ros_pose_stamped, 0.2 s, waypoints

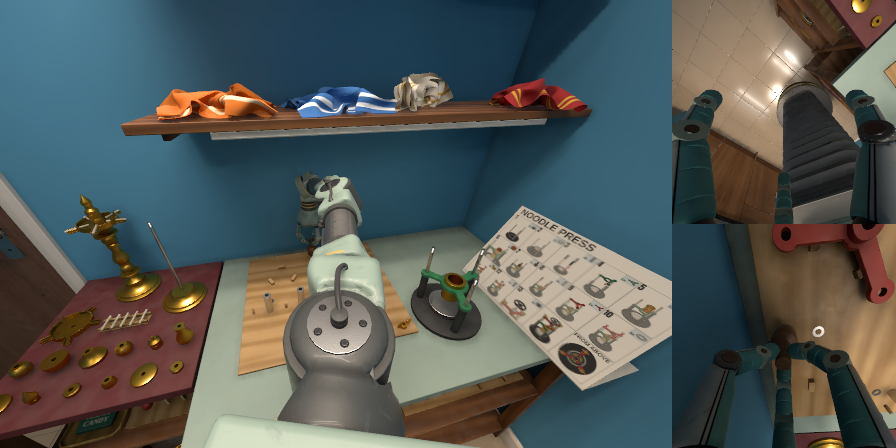R 207 -825 83, 0 0 -100, 27 96 0, 12, tips 0 -15 146, 12 6 145, -12 7 146. L 452 -29 325, 0 0 -100, 0 -100 0, 142, tips 0 82 147, 71 -41 147, -71 -41 147. Base. Head -84 32. Camera 35 -94 633, 9 -84 -53, -99 -10 0
right_pose: {position: {x: 0.2072, y: -0.8245, z: 0.0831}, orientation: {x: -0.134, y: -0.991, z: 0.000, w: 0.000}}
right_gripper: {position: 0.0123}
right_thumb: {thumb_x: 0.0000, thumb_y: -0.0145, thumb_z: 0.1457}
right_index: {index_x: 0.0120, index_y: 0.0063, index_z: 0.1454}
right_middle: {middle_x: -0.0125, middle_y: 0.0072, middle_z: 0.1459}
left_pose: {position: {x: 0.4517, y: -0.0291, z: 0.3250}, orientation: {x: -1.000, y: -0.001, z: 0.001, w: 0.001}}
left_gripper: {position: 0.1421}
left_thumb: {thumb_x: 0.0000, thumb_y: 0.0820, thumb_z: 0.1466}
left_index: {index_x: 0.0711, index_y: -0.0410, index_z: 0.1465}
left_middle: {middle_x: -0.0711, middle_y: -0.0410, middle_z: 0.1465}
base: {forward: 0.0000, left: 0.0000, turn_left: 0.000}
head: {pan: -1.466, tilt: 0.560}

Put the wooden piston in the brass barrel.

right_pose: {position: {x: 0.2073, y: -0.8242, z: 0.0976}, orientation: {x: -0.134, y: -0.991, z: 0.000, w: 0.001}}
right_gripper: {position: 0.0000}
right_thumb: {thumb_x: 0.0000, thumb_y: -0.0063, thumb_z: 0.1413}
right_index: {index_x: -0.0001, index_y: 0.0002, index_z: 0.1392}
right_middle: {middle_x: 0.0005, middle_y: 0.0001, middle_z: 0.1388}
left_pose: {position: {x: 0.4515, y: -0.0290, z: 0.3251}, orientation: {x: -1.000, y: -0.001, z: 0.001, w: 0.001}}
base: {forward: 0.0001, left: 0.0000, turn_left: 0.000}
